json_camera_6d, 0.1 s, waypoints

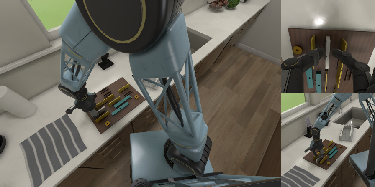R -302 113 736, -3 53 84, -66 -64 38, 17, tips 0 -21 175, 30 124 157, 0 20 178, -30 125 157. Camera 1677, 0 -56 -83
{"arm": {"position": [-0.302, 0.113, 0.736], "rotation": [-0.749, 0.547, -0.374, -0.661, -0.645, 0.384], "gripper": 0.017, "thumb": [0.000, -0.021, 0.175], "index": [0.030, 0.124, 0.157], "middle": [0.000, 0.020, 0.178], "ring": [-0.030, 0.125, 0.157]}}

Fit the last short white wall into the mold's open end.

{"arm": {"position": [-0.301, 0.118, 0.750], "rotation": [-0.750, 0.546, -0.373, -0.661, -0.645, 0.384], "gripper": 0.019, "thumb": [0.000, -0.021, 0.175], "index": [0.030, 0.123, 0.159], "middle": [0.000, 0.020, 0.178], "ring": [-0.030, 0.125, 0.157]}}
